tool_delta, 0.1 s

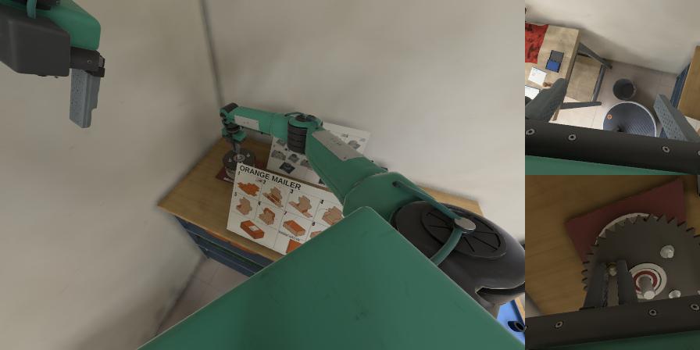R -135 603 696, 1 100 1, 85 0 -52, 12. L -248 96 151, -56 80 -21, 25 40 88, 110. Base. Head -30 49. Camera 714, 0 75 66, 100 0 0

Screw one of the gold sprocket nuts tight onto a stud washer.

R499500501500500516495 L500500500 E501500
